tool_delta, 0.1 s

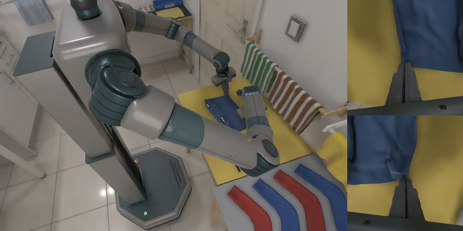R 338 857 608, 24 97 7, 93 -25 28, 1. L 246 857 860, 23 97 6, -90 24 -37, 2. Base. Camera 1641, -7 77 63, 100 9 0

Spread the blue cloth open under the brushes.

R500500500500500500499 L500500500500500500498 B500500500
